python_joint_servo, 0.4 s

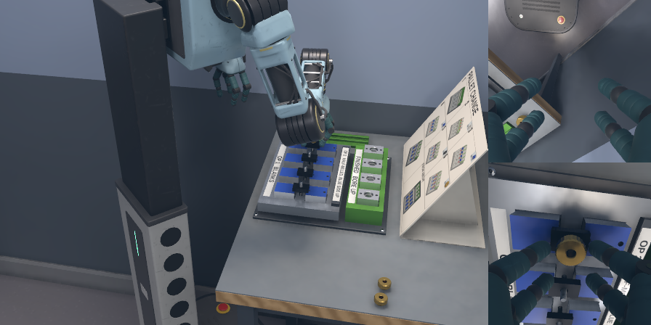R joints 11 15 -48 100 18 -100 86, 343 -75 51, -3 -6 -100, 79 -61 1, 34, tips 19 -25 131, 19 25 131, -19 24 131, -19 -24 131. L joints -15 43 -33 137 24 -97 -35, 242 182 104, 0 0 -100, -8 100 0, 52, tips 19 34 131, 19 -34 131, -19 -34 131, -19 34 131. Torso joints 938. Base. Camera -548 -1219 922, 42 72 -55, 85 -52 -3
right.servo_j([0.197, 0.265, -0.835, 1.752, 0.310, -1.748, 1.509])
right.gripper.move(0.034)
right.move_thumb(0.019, -0.025, 0.131)
right.move_index(0.019, 0.025, 0.131)
right.move_middle(-0.019, 0.024, 0.131)
right.move_ring(-0.019, -0.024, 0.131)
left.servo_j([-0.256, 0.746, -0.580, 2.383, 0.425, -1.694, -0.609])
left.gripper.move(0.052)
left.move_thumb(0.019, 0.034, 0.131)
left.move_index(0.019, -0.034, 0.131)
left.move_middle(-0.019, -0.034, 0.131)
left.move_ring(-0.019, 0.034, 0.131)
torso.move(0.938)
base.move(0.000, 0.000, 0.000)

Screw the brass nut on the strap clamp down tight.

right.servo_j([0.413, 0.397, -1.082, 1.738, 0.477, -1.635, 0.627])
right.move_index(0.019, 0.024, 0.131)
right.move_middle(-0.019, 0.025, 0.131)
right.move_ring(-0.019, -0.025, 0.131)
base.move(0.000, 0.000, 0.001)
